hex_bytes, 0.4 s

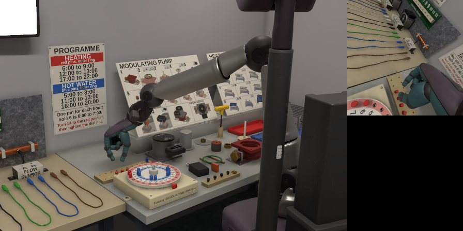R -173 506 1236, 1 100 0, -98 1 20, 6, tips 15 32 124, 15 63 125, 6 44 74, -10 40 66, -21 39 59. Base. Camera 585, 0 28 96, 100 -1 0

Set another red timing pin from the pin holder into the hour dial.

7D98239BC7F180A907EE2800800800800800800800800800800800800800800800800800800
